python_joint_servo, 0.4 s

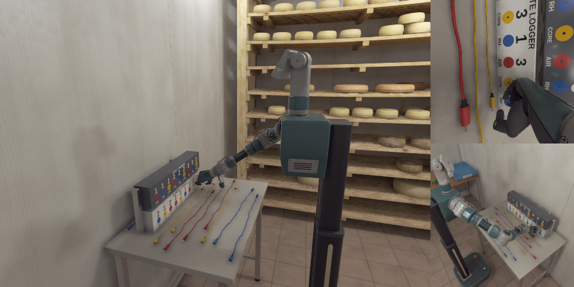R joints 38 61 -72 78 -1 -30 35, 588 -449 33, 29 -61 -74, 90 43 0, 13, tips 17 27 107, 17 67 107, 6 43 74, -10 40 66, -21 39 60. Torso joints 801. Base. Camera 121 1009 733, 24 -93 -27, -97 -25 -2
arm.servo_j([0.669, 1.057, -1.250, 1.368, -0.025, -0.525, 0.618])
arm.gripper.move(0.013)
arm.move_thumb(0.017, 0.027, 0.107)
arm.move_index(0.017, 0.067, 0.107)
arm.move_middle(0.006, 0.043, 0.074)
arm.move_ring(-0.010, 0.040, 0.066)
arm.move_little(-0.021, 0.039, 0.060)
torso.move(0.801)
base.move(0.000, 0.000, 0.000)

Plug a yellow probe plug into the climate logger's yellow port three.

arm.servo_j([0.655, 1.041, -1.238, 1.331, -0.074, -0.504, 0.632])
arm.move_middle(0.006, 0.044, 0.074)
